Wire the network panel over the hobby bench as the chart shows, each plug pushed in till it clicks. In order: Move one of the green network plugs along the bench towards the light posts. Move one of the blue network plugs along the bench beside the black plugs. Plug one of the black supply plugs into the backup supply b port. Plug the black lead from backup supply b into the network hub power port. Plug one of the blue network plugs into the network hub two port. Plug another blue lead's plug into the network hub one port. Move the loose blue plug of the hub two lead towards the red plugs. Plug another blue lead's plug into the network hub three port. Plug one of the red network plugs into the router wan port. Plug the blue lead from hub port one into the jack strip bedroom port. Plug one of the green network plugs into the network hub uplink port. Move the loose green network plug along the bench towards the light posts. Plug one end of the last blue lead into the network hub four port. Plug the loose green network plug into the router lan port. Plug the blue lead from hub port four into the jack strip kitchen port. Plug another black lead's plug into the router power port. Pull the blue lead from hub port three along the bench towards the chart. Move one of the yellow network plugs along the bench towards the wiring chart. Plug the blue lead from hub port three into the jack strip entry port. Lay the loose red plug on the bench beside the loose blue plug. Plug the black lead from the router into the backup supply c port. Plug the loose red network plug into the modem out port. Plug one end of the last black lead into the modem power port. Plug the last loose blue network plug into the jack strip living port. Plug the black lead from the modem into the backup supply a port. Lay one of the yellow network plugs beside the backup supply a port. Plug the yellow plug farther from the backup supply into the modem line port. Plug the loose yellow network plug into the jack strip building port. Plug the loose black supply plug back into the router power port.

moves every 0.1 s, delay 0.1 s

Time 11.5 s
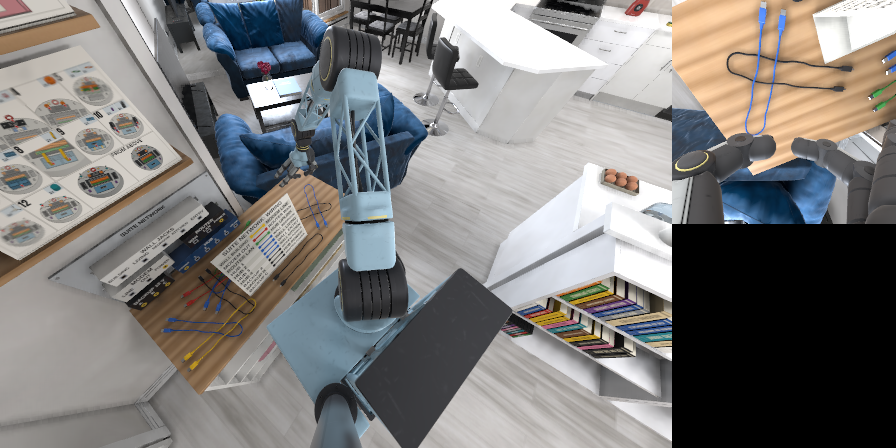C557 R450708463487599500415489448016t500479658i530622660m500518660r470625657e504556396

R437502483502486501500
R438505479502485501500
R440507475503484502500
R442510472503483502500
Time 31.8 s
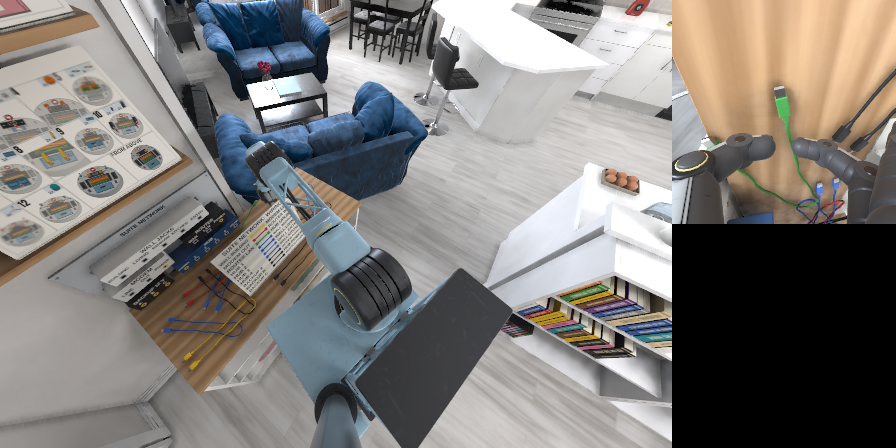C557 R399757455495596472571483432017t500478658i530623658m500519661r470624658e444621392

R480495453502515500500
R481497447501512500500i500502498r500502498
R485500443501509500500
R491501441501506501500
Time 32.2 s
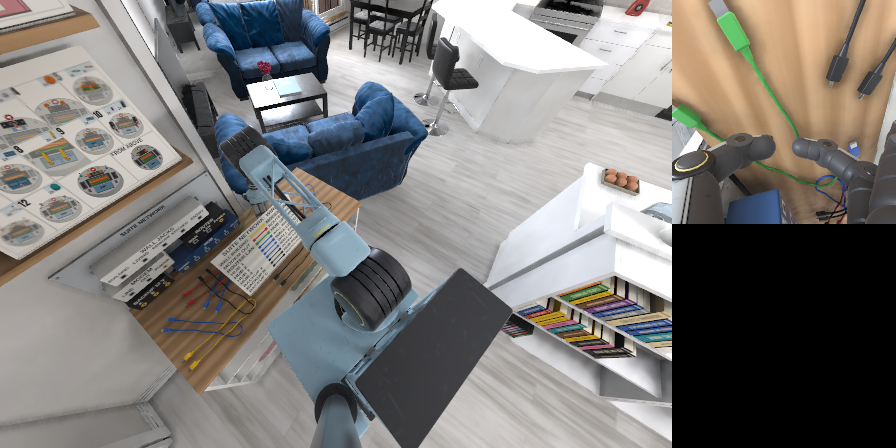C557 R391757433490597476556486419017t500478658i530623659m500519661r470623659e435603382

R498499441500501501500
R504498442499496501500
R505495456499485501500i500503497
R504492478498471501500
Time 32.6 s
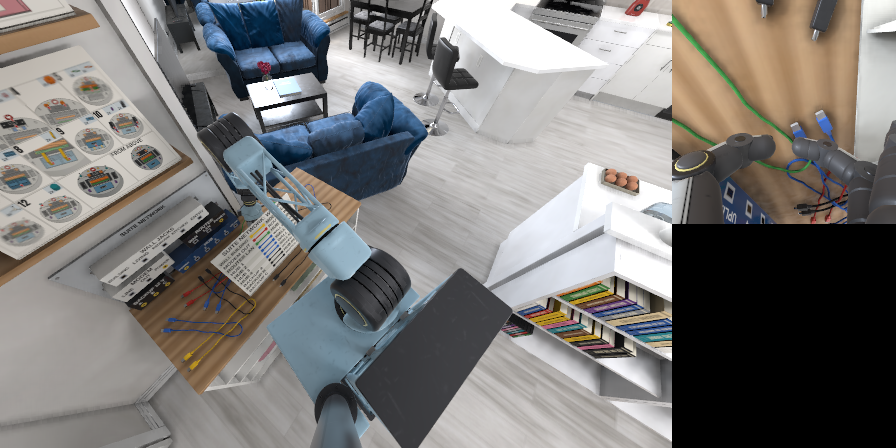C557 R391756410489596476563488423017t500478658i530623659m500519661r470623659e432590376

R501491493498467501500e500499500
R498493496498471501500e499502500
R496496493499482500500e497501497
R497500489499493500500e496501496
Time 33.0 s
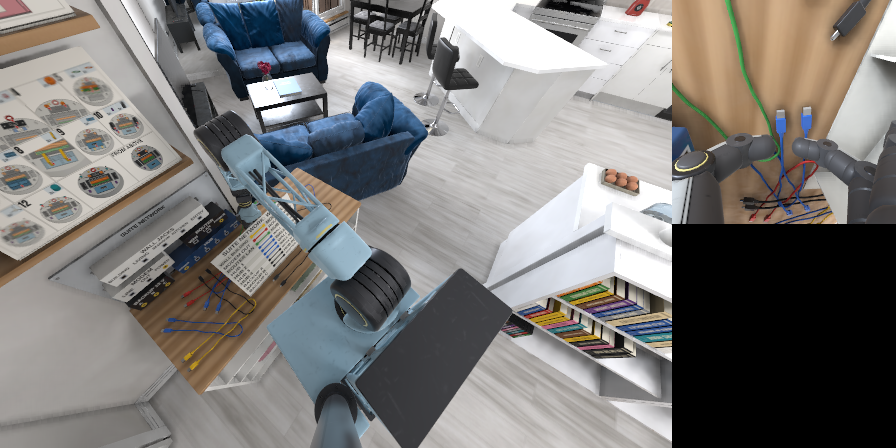C557 R391753406499596472588488454017t500478658i530622659m500519661r470623659e431590375

R497502492500498500500e497499496
R499501497
R500500499
hold
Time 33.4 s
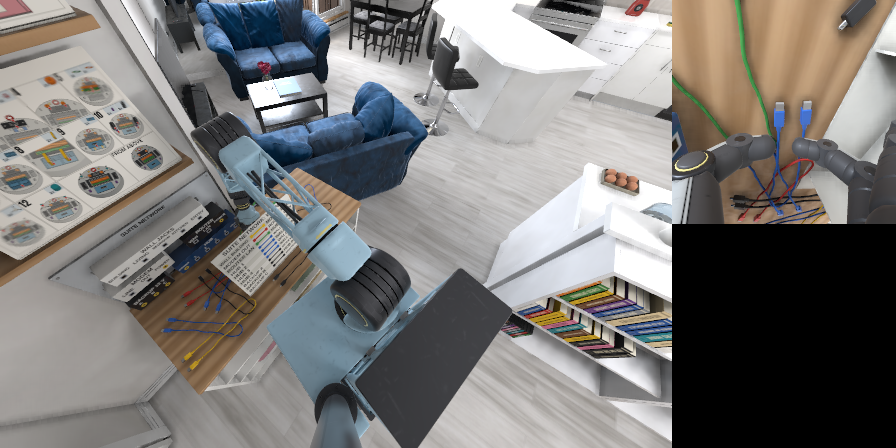C557 R390754404499596472589488456017t500478658i530622659m500519661r470623659e430590374

hold
R500503500499501500500
R501507500499502500500
R501513501499503500500
R500517501499503501500
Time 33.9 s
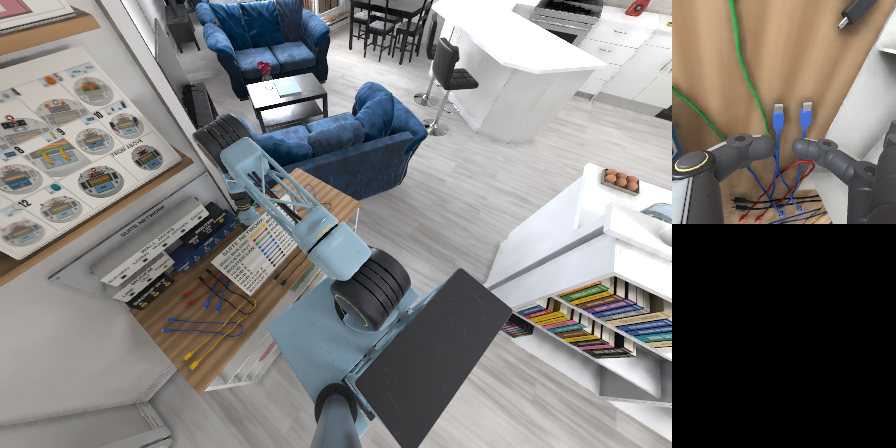C557 R390756404499596470588487454017t500478658i530622659m500519661r470623659e430593375

R500520500499503501500
R501519500
R501515499
R500509500
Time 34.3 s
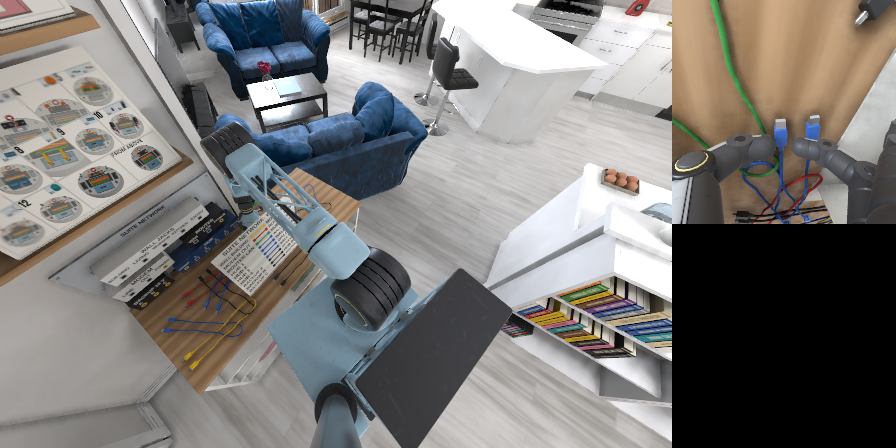C557 R391764403497595470586487452017t500478658i530622659m500519661r470623659e430600377

R500505500
R501502500
hold
hold
Ri500502498m500499500r500502498
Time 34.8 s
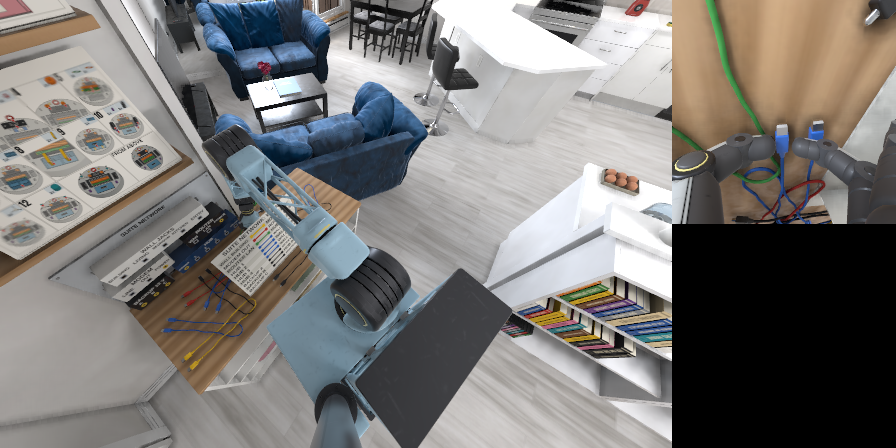C557 R390766404497595470587487452017t500479658i530622659m500519661r470623659e430601378

R501502500t500504500m500495500
Rt500505500m500494500
Rm500494499
R501501499t500504500m500494499
Rt500502499i500502498m500494497r500502498
